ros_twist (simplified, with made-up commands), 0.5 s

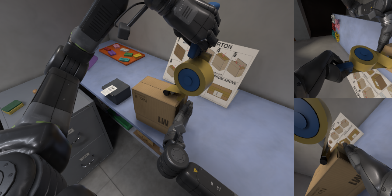R 452 214 946, 50 86 -8, 85 -51 -16, 29, tips 56 104 74, 27 143 97, 4 153 102, -18 145 97, -41 125 83. L 483 156 1199, 75 -5 -66, 21 96 17, 13, tips 21 -33 124, 16 -63 126, 3 -59 126, -12 -51 120, -27 -57 109. Base. Head 35 40. Camera 94 51 1359, 59 44 -68, 57 -82 -4

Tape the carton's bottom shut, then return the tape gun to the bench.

right_twist: {linear: {x: 0.000, y: 0.001, z: 0.000}, angular: {x: 0.00, y: 0.00, z: 0.00}}
right_gripper: {position: 0.029}
right_thumb: {thumb_x: 0.000, thumb_y: 0.000, thumb_z: 0.000}
right_index: {index_x: 0.000, index_y: 0.000, index_z: 0.000}
right_middle: {middle_x: 0.000, middle_y: 0.000, middle_z: 0.000}
right_ring: {ring_x: 0.000, ring_y: 0.000, ring_z: 0.000}
right_little: {little_x: 0.000, little_y: 0.000, little_z: 0.000}
left_twist: {linear: {x: 0.000, y: 0.058, z: 0.000}, angular: {x: 0.00, y: 0.00, z: 0.00}}
left_gripper: {position: 0.000}
left_thumb: {thumb_x: -0.002, thumb_y: 0.000, thumb_z: 0.000}
left_index: {index_x: 0.000, index_y: 0.000, index_z: 0.000}
left_middle: {middle_x: 0.000, middle_y: 0.000, middle_z: -0.002}
left_ring: {ring_x: 0.000, ring_y: 0.000, ring_z: 0.000}
left_little: {little_x: 0.000, little_y: 0.000, little_z: 0.000}
cmd_vel: {linear: {x: 0.000, y: 0.000}, angular: {z: 0.000}}
head: {pan: 0.00, tilt: 0.00}
